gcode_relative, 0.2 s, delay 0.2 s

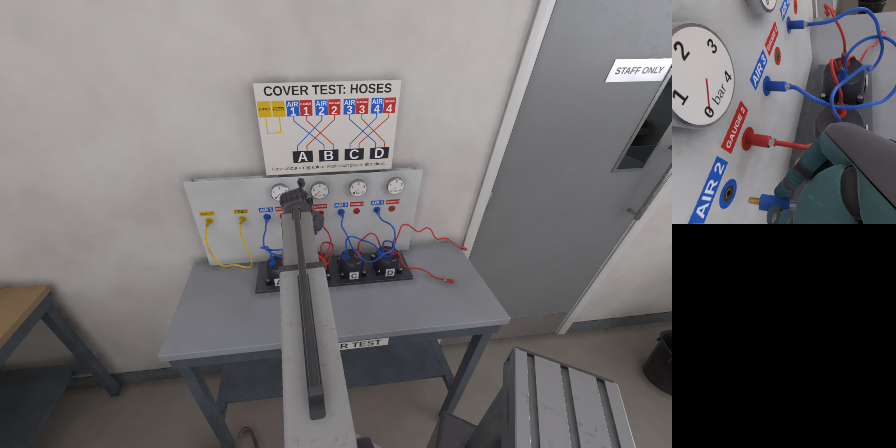R 476 -668 1075, 67 -37 -65, -73 -47 -49, 0, tips 13 39 122, 16 61 122, 7 32 70, -7 29 64, -17 29 66. Base. Head -64 35. Camera -9 90 1696, 35 -74 -58, -90 -43 0

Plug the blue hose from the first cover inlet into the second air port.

G91 G1 X0.8 Y-1.1 Z0.5 A0.6 B1.9 C-1.6 S0.2
